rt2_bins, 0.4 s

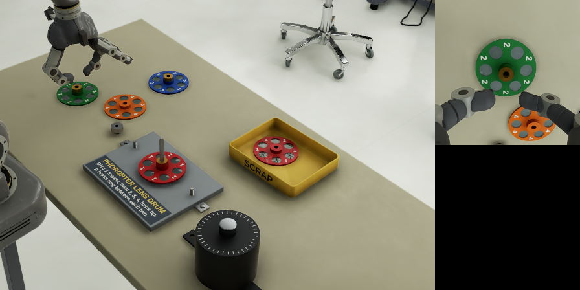R 468 203 60, 5 -1 -100, 99 -14 5, 28, tips 0 -27 158, 30 125 157, 0 24 160, -30 124 157. Camera -417 -1040 1043, 59 52 -62, 68 -73 3

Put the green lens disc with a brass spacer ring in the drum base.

0 130 138 120 127 127 132 207 128 128 128 128 128 128 128 128 128 128 128 128
